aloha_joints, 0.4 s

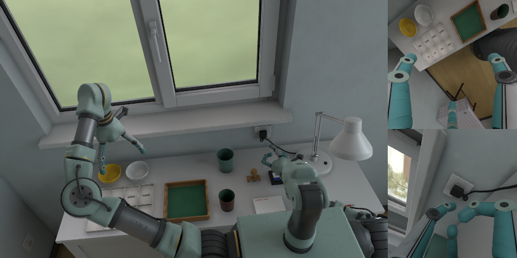R joints 28 27 -54 103 -37 -50 -82, 628 -97 114, 98 19 8, 7 5 -100, 10, tips 0 0 147, 17 9 109, -16 9 108. L joints 163 59 -138 79 -124 151 -141, 376 496 450, 0 0 -100, 0 -100 0, 142, tips 0 82 147, 71 -41 147, -71 -41 147. Torso joints 347. Camera -300 188 1158, 73 5 -68, -4 -99 -11
[2.841, 1.022, -2.416, 1.385, -2.172, 2.632, -2.460, 1.00, 0.000, 0.082, 0.147, 0.071, -0.041, 0.147, -0.071, -0.041, 0.147, 0.494, 0.463, -0.937, 1.794, -0.637, -0.875, -1.427, 0.07, 0.000, 0.000, 0.147, 0.017, 0.009, 0.109, -0.016, 0.009, 0.108, 0.347]

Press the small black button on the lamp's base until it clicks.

[2.842, 1.021, -2.416, 1.386, -2.172, 2.633, -2.459, 1.00, 0.000, 0.082, 0.147, 0.071, -0.041, 0.147, -0.071, -0.041, 0.147, 0.567, 0.707, -0.967, 2.013, -0.077, -0.961, -1.589, 0.07, 0.000, 0.000, 0.147, 0.017, 0.010, 0.109, -0.017, 0.010, 0.108, 0.347]
